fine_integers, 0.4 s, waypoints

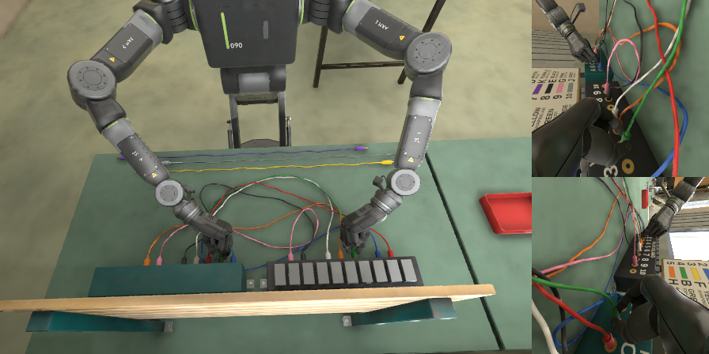R 643 -106 63, 72 2 -69, -1 100 1, 1, tips 15 36 124, 17 58 125, 7 45 63, -11 43 55, -22 42 51. L 643 259 62, 72 -3 -70, 3 100 -2, 1, tips 16 -36 124, 16 -59 125, 7 -45 62, -10 -43 56, -22 -42 51. Base. Camera 832 32 809, -50 -1 -87, 4 100 -3
64327,-10569,6288,-30,23388,198,71,1541,3553,12407,1687,5758,12504,662,4490,6294,-1058,4321,5548,-2210,4207,5076,64295,25868,6175,236,23403,-379,111,1588,-3566,12431,1637,-5883,12519,655,-4470,6204,-1004,-4330,5574,-2183,-4182,5069,0,0,0

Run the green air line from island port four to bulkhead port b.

64353,-10509,6298,72,23358,182,0,1663,5842,11501,1997,3580,11503,659,4489,6305,-990,4270,5588,-2167,4202,5081,64456,25970,6218,232,23406,-381,7,1765,-4535,12147,1765,-4910,12196,647,-4485,6306,-1016,-4357,5558,-2115,-4100,5156,-8,1,2
